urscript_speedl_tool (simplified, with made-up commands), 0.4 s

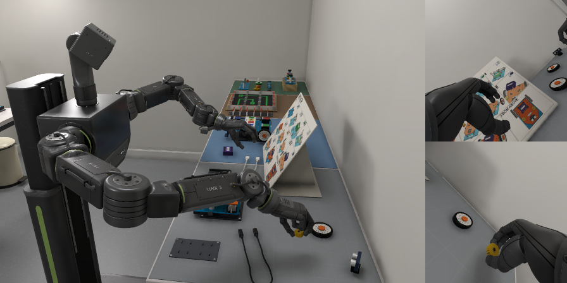R 218 573 762, 28 96 -3, 96 -29 -5, 19, tips 13 23 104, 19 55 105, 5 54 105, -8 36 47, -18 35 43. L 123 500 1195, 55 81 -19, -77 58 26, 43, tips 13 -11 104, 20 -67 105, 5 -68 105, -8 -34 55, -18 -33 50. Base. Camera 645, -1 38 92, 100 1 0

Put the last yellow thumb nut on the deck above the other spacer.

right: speedl(in_tool([0.135, -0.153, -0.119, -0.32, 0.14, -0.30]), a=5)
right: rq_move(243)
right: set_thumb([0.000, 0.000, 0.000])
right: set_index([0.000, 0.000, 0.000])
right: set_middle([0.000, 0.000, 0.000])
right: set_ring([0.000, 0.000, 0.000])
right: set_little([0.000, 0.000, 0.000])
left: speedl(in_tool([0.000, 0.000, 0.000, 0.00, 0.00, 0.00]), a=5)
left: rq_move(117)
left: set_thumb([0.000, 0.000, 0.000])
left: set_index([0.000, 0.000, 0.000])
left: set_middle([0.000, 0.000, 0.000])
left: set_ring([0.000, 0.000, 0.000])
left: set_little([0.000, 0.000, 0.000])
set_base([0.000, 0.000, 0.000])
